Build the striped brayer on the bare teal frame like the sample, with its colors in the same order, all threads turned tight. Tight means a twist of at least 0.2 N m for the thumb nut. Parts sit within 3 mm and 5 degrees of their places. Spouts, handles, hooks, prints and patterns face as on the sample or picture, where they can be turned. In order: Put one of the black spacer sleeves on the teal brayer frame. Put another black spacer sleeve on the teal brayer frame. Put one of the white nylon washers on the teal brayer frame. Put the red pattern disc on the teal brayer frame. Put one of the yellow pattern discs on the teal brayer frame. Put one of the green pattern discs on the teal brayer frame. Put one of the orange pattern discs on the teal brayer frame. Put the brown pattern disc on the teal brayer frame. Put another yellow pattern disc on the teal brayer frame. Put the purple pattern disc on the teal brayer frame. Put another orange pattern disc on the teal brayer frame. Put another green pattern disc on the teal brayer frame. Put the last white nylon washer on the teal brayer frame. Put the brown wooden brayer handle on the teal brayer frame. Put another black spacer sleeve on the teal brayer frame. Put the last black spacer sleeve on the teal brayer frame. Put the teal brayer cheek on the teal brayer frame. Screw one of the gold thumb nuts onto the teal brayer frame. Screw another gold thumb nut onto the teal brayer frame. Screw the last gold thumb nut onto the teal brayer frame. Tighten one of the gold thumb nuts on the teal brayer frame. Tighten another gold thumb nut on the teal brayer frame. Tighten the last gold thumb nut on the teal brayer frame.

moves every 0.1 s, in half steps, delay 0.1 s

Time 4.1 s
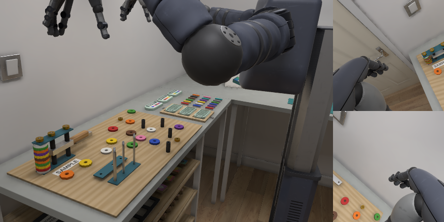C521 R469520558500600500404500529096t515488623i521606624m504606625r487607622l472604602e542514597 L453522412500600500596500471096t515512623i521394624m504394625r487393622l472396602e519524359

L499500498 B505500580
L501500497 B505500581
B505500580
R502498499 B504500577
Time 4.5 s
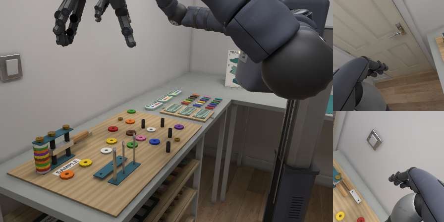C521 R450520521500600500400500503096t515488623i521606624m504606625r487607622l472604602e514514581 L473522377500600500600500497096t515512623i521394624m504394625r487393622l472396602e546524345

B504500573
B504500567
B504500559
B503500551
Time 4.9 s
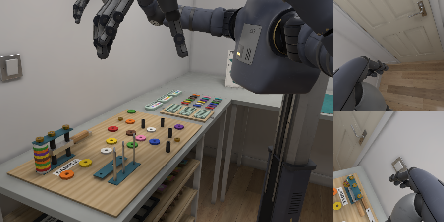C521 R442520490500600500402500482096t515488623i521606624m504606625r487607622l472604602e492514561 L495522353500600500598500518096t515512623i521394624m504394625r487393622l472396602e575524337

B503500541
R501500504 L499498504 B502500530
L498498505 B501500518
R500500506
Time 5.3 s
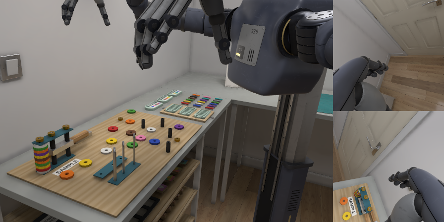C521 R441520472500600500404500471096t515488623i521606624m504606625r487607622l472604602e481514547 L509522343500600500596500528096t515512623i521394624m504394625r487393622l472396602e591524335

L498498505
hold
R499500503
hold
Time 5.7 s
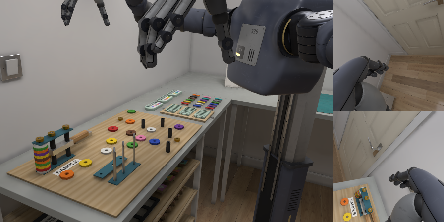C521 R441520472500600500404500471096t515488623i521606624m504606625r487607622l472604602e480514546 L509521343500600500596500529096t515512623i521394624m504394625r487393622l472396602e592524335

hold
hold
L500500500
hold
hold
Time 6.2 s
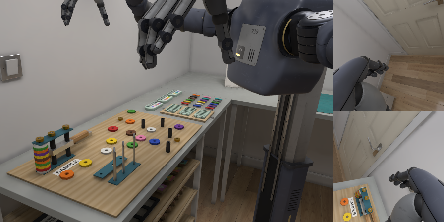C521 R441520472500600500404500471096t515488623i521606624m504606625r487607622l472604602e480514546 L509522343500600500596500529096t515512623i521394624m504394625r487393622l472396602e592524335

hold
Rm500498500
Ri498500500m500481499r500489501l500498501
Ri496500500m500456485r500458494l502476507
Ri495500500m502445462r502437467l506446496
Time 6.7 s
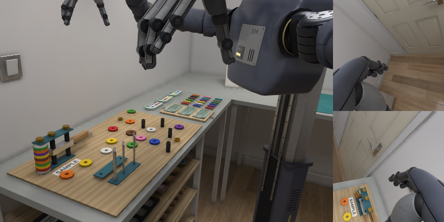C521 R441520472500600500404500471096t515488623i521606624m504600625r487604622l472604603e480514546 L509522343500600500596500529096t515512623i521394624m504394625r487393622l472396602e592524335

Rm502460457r503451448l507440468
Ri498500500m502484470l505463455
Rm501496488l501490465
Rm500499494l500500486
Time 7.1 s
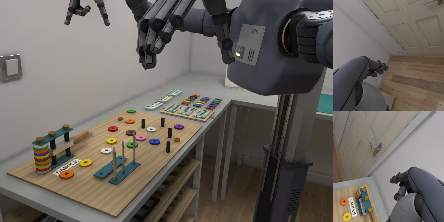C521 R441520472500600500404500471071t515488623i516604624m506544581r490540574l479538576e480514546 L509522343500600500596500529096t515512623i521394624m504394625r487393622l472396602e592524335

Rm500500495r500500495l500501494
hold
R502504495497500497500
R508510487492498494500
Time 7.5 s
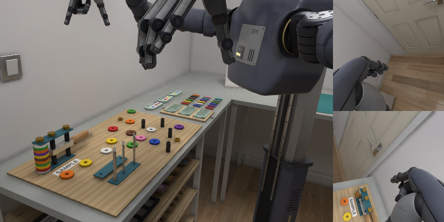C521 R441520472500600500404500471072t515488623i515606624m506544574r490540567l479539560e480514546 L509522343500600500596500529096t515512623i521394624m504394625r487393622l472396602e592524335

R514518478488496489500
R517522471484496484500
R523526462478498480500
R531530455472498476500
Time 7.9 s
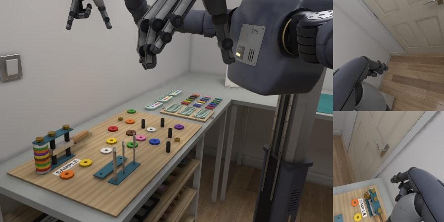C521 R443523468508599492405505469072t515488623i515606624m506544574r490540566l479539560e480518545 L509522343500600500596500529096t515512623i521394624m504394625r487393622l472396602e592524335

R539532448469496471500
R545530446464496464500
R550526444460500459500
R556520442457502451500
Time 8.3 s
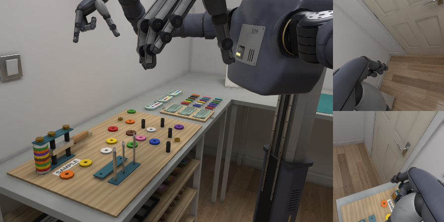C521 R452529456528591470408517464072t515488623i515606624m506544574r490540566l479539560e479527544 L509522343500600500596500529096t515512623i521394624m504394625r487393622l472396602e592524335

R561512445455502444500
R561504451452504436500
R558492459449506429500
R550482468451508420500
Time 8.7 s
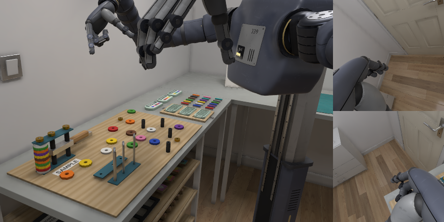C521 R465531443558559444418539457072t515488623i515606624m506544574r490540566l479539560e482541542 L509522343500600500596500529096t515512623i521394624m504394625r487393622l472396602e592524335

R540472480451510414500
R525464493452512407500
R508460510452510400500
R488462527453510396500
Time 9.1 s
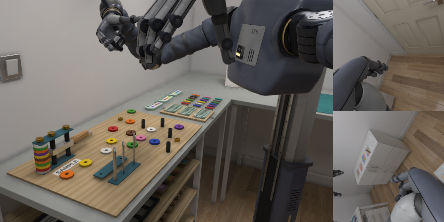C521 R474523438569493428448563443072t515488623i515606624m506544574r490540566l479539560e489560541 L509522343500600500596500529096t515512623i521394624m504394625r487393622l472396602e592524335

R467468545453508389500e565582511
R446482564453506385500e572578513
R429500580453504383500e582576511
R417522597453504383500e593572510
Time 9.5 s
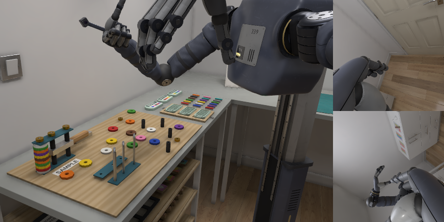C521 R467513447529426440496562422072t515488623i515606624m506544574r490540566l479539560e503577543 L509522343500600500596500529096t515512623i521394624m504394625r487393622l472396602e592524335

R411546610448502383500e599566512
R412574622446502383500e604560512
R417600631443500386500e608552513
R430622639440502390500
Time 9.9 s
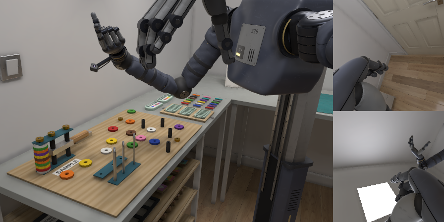C521 R446522471455415472531515406072t515488623i515606624m506544574r490540566l479539560e523591546 L509522343500600500596500529096t515512623i521394624m504394625r487393622l472396602e592524335

R447642644435504394500
R467656647433506399500
R489662650430510404500
R511664651428516409500
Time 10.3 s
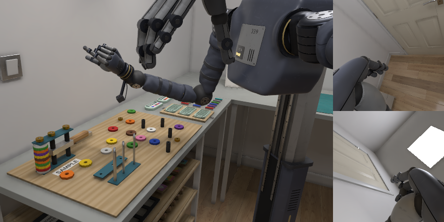C521 R432553503405468502515450415072t515488623i515606624m506544574r490540566l479539560e547598550 L509522343500600500596500529096t515512623i521394624m504394625r487393622l472396602e592524335

R534666651423522413500
R558662647420528418500
R581652639420532422500
R598638629422534430500
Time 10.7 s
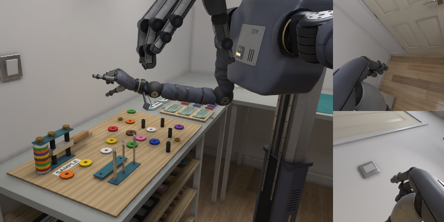C521 R439591535408537514461419456072t515488623i515606624m506544574r490540566l479539560e571597552 L509522343500600500596500529096t515512623i521394624m504394625r487393622l472396602e592524335

R609620612425536437500e593476488
R615600593430536444500
R616582576436536450500
R613564562443534459500e565474481
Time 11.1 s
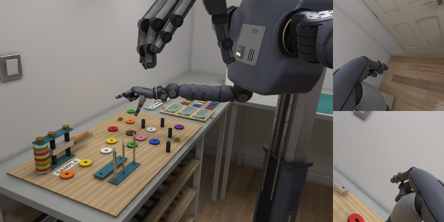C521 R463618559438578499422439514072t515488623i515606624m506544574r490540566l479539560e591592551 L509522343500600500596500529096t515512623i521394624m504394625r487393622l472396602e592524335

R606548548449530465500e559474481
R595534536455526469500
R582522528461524473500
R571516522469522479500
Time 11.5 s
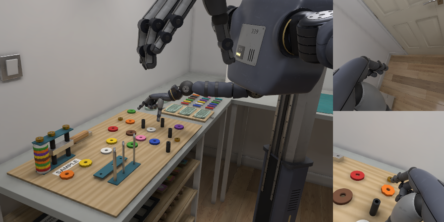C521 R487630569458588478418474550072t515488623i515606624m506544574r490540566l479539560e604585549 L509522343500600500596500529096t515512623i521394624m504394625r487393622l472396602e592524335

R558510515475516483500e528484488
R546506511481512488500
R532502508486508490500
R518500504492506494500
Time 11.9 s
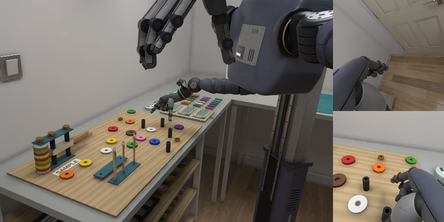C521 R500632572465587465423495564072t515488623i515606624m506544574r490540566l479539560e610581547 L509522343500600500596500529096t515512623i521394624m504394625r487393622l472396602e592524335

hold
hold
hold
Rt500507502i500493502
R500498500t500512501i500489501
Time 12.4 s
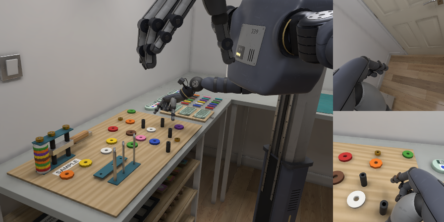C521 R502632572466586463425499566072t515488623i515606624m506544574r490540566l479539560e612580546 L509522343500600500596500529096t515512623i521394624m504394625r487393622l472396602e592524335

Ri500488501
Rt500511500i500488500
Rt500511500i500488500
Rt500513500i500488500
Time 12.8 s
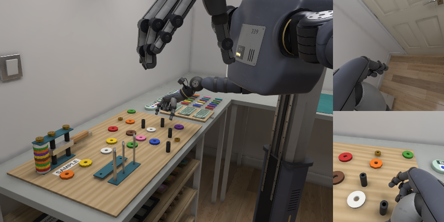C521 R503632572466586463425499566052t515501624i515591625m506544574r490540566l479539560e612580546 L509522343500600500596500529096t515512623i521394624m504394625r487393622l472396602e592524335

Rt500511500i500488500
Rt500510500i500488500
Rt500509500i500493500
Rt500509500i500495500
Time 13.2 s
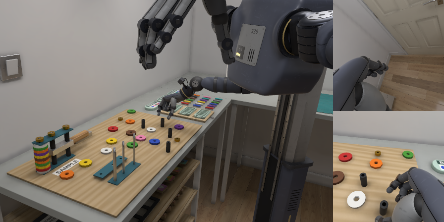C521 R503632572466586463425499566029t515515625i515575626m506544574r490540566l479539560e612580546 L509522343500600500596500529096t515512623i521394624m504394625r487393622l472396602e592524335

Rt500502499i500494499
Rt501514497i502481496m500500498r500500498l500500498
Rt500503499i500497499m500500501r500500499l501500500
Rt501515497i501489497m500500498r500501498l500500499
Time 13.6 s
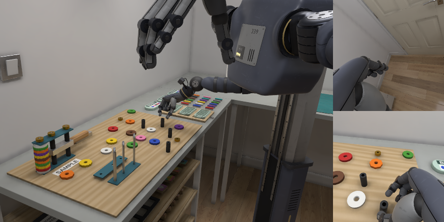C521 R502632572466586463425499566015t515524624i516564624m506544573r490540566l478539559e612580546 L509522343500600500596500529096t515512623i521394624m504394625r487393622l472396602e592524335

Rt499496501i498509502m500500501r500500501l500500501
hold
Rt499492502
R500502500
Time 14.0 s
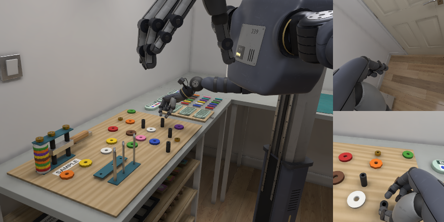C521 R502632572466586463425499566012t515528623i515566625m506544574r490540566l479539559e612580546 L509522343500600500596500529096t515512623i521394624m504394625r487393622l472396602e592524335

R498512501
R496524499i500501500
R496530499
R497528499
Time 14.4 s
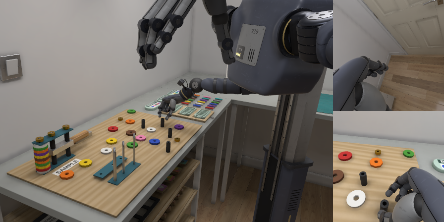C521 R502634572466586463425499566017t515524624i515569625m506544574r490540566l479539560e611581546 L509522343500600500596500529096t515512623i521394624m504394625r487393622l472396602e592524335

R497528499
R500526500e496498512
R501522502e498494520
R503518501e500494517
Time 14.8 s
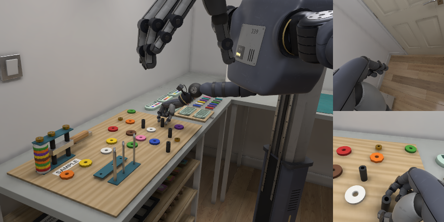C521 R501640572466586463425499566017t515524624i515569625m506544574r490540566l479539560e610582547 L509522343500600500596500529096t515512623i521394624m504394625r487393622l472396602e592524335

R500510500e499498509
R500504500
hold
hold
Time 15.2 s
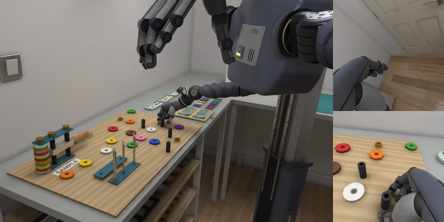C521 R502643572466586463425499566017t515524624i515569625m506544574r490540566l479539560e610581549 L509522343500600500596500529096t515512623i521394624m504394625r487393622l472396602e592524335

Rt500505500i500495500
hold
Rt500505500i500495500
Rt500504500i500495500
Rt500504500i500495500
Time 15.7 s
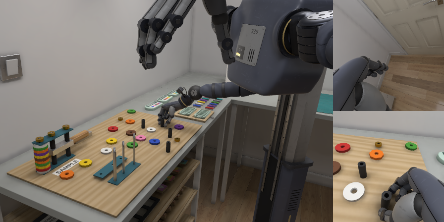C521 R502643572466586463425499566010t515529624i515564625m506544574r490540566l479539560e610581549 L509522343500600500596500529096t515512623i521394624m504394625r487393622l472396602e592524335

Rt500504500i500495500
Rt500501499i500498499
Rt501506498i501493498m500500499r500500499l500500499
Rt501512496i502488496m500500497r500500497l501500497
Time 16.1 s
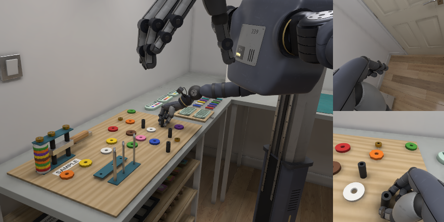C521 R502643572466586463425499566006t515531625i515561626m506544574r490540566l479539560e610581549 L509522343500600500596500529096t515512623i521394624m504394625r487393622l472396602e592524335

Rt501514496i502487496
Rt501515496m500500497r500500497l501501497
Ri502488496m500500497r500500497
R500496500m500500497r500500497l500500498
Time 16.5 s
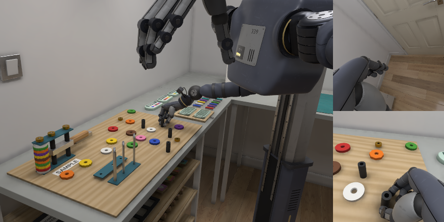C521 R502643572466586463425499566004t515533624i516559625m506544571r490540563l479539556e610581549 L509522343500600500596500529096t515512623i521394624m504394625r487393622l472396602e592524335

R499484496500498500500t501513496i502487495m500500497r500500497l500500498
R497470491500494500500
R490464472500486500500m500500497r500501497l500501498
R483464451500478500500
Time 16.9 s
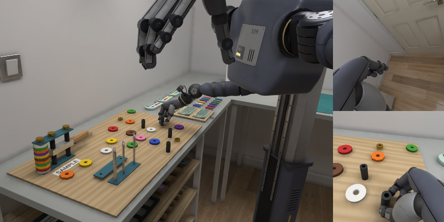C521 R501640571467586462424499565004t515533624i516560625m506544568r491540559l479540554e610580550 L509522343500600500596500529096t515512623i521394624m504394625r487393622l472396602e592524335

R475466430500470500500m500500497l500501498
R471466419500464500500m500500497r499501499e484486552
R471466413500462500500e475484566
R471466411500460500500
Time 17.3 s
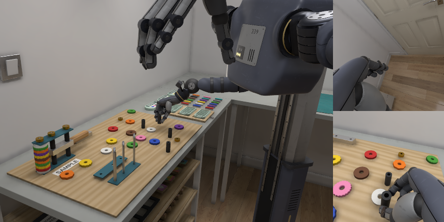C521 R497632557475587457412499548004t515533624i516560625m507544564r490541557l478541552e609578557 L509522343500600500596500529096t515512623i521394624m504394625r487393622l472396602e592524335

R471464411500460500500m500501499r500501499l500501499
R470464409498460501500
R470464409498460501500
R470466409500460500500
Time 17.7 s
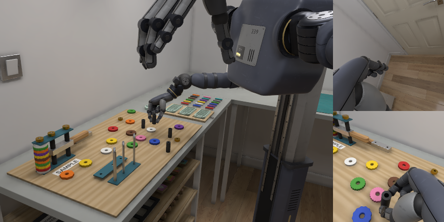C521 R492626541487587452403499524004t515533624i516560625m507545563r490542556l478542551e600579568 L509522343500600500596500529096t515512623i521394624m504394625r487393622l472396602e592524335

R469464411500460500500
R469464411500460500500
R470466409499460498500
R470466409497462499500
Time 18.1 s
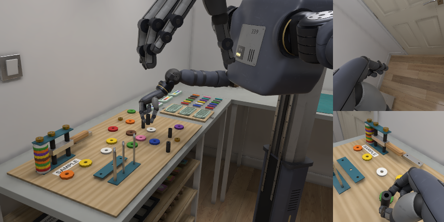C521 R485617519504587451400499491005t515533624i516560625m507545562r490542556l478542551e582582575 L509522343500600500596500529096t515512623i521394624m504394625r487393622l472396602e592524335

R470464409498462501500
R470464409498460501500e386516483
R470464409500460500500
R469464407500462500500
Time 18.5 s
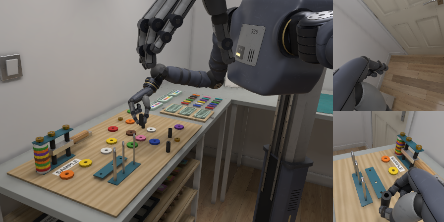C521 R479610499518587453407499463005t515533624i516560625m507545562r490542556l478542551e558586575 L509522343500600500596500529096t515512623i521394624m504394625r487393622l472396602e592524335

R469464407500462500500
R471464406498460501500
R473466410498462501500
R473474418498466501500
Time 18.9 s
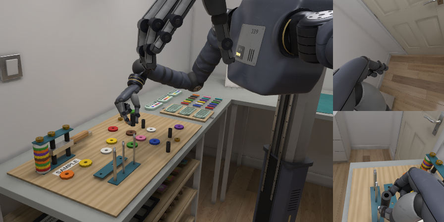C521 R473603480531587461422500438005t515533624i516560625m507545562r490542556l478542551e533587565 L509522343500600500596500529096t515512623i521394624m504394625r487393622l472396602e592524335

R480490437500474500500
R487506456500482500500
R493524473498490501500
R497534486498494501500
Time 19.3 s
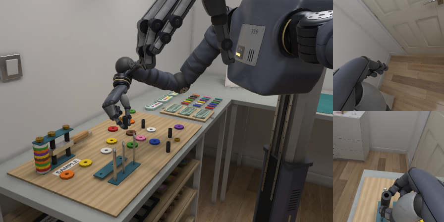C521 R469600467538587468435500424005t515533624i516560625m507545562r490542556l478542551e519586553 L509522342500600500596500529096t515512623i521394624m504394625r487393622l472396602e592524335

R500536494
R499528498
R498516501
hold
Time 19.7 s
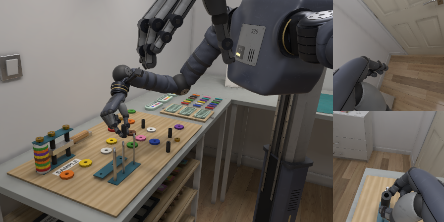C521 R468607464539586469439499421005t515533624i516560625m507545562r490542556l478542551e519587551 L509522343500600500596500529096t515512623i521394624m504394625r487393622l472396602e592524335

hold
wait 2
R500500500
R500502500
R499504498
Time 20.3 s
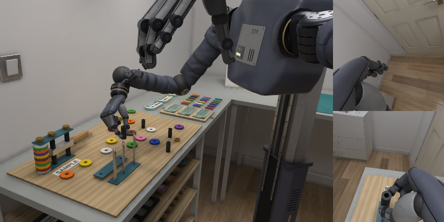C521 R468608464539587469438499421005t515533624i516560625m507545562r490542556l478542551e520587551 L509522343500600500596500529096t515512623i521394624m504394625r487393622l472396602e592524335

R499506498
R497506499
R498508501
R500510500
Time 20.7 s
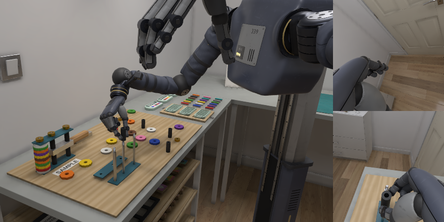C521 R468609464539587469438499421005t515533624i516560625m507545562r490542556l478542551e520587551 L509522343500600500596500529096t515512623i521394624m504394625r487393622l472396602e592524335

R500512500
R500510500
R500510500
R500510500
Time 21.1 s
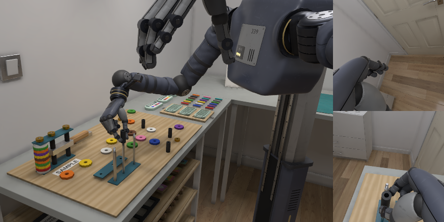C521 R468612464539587469438499421005t515533624i516560625m507545562r490542556l478542551e520588550 L509522343500600500596500529096t515512623i521394624m504394625r487393622l472396602e592524335

hold
hold
R503502501
R503512501
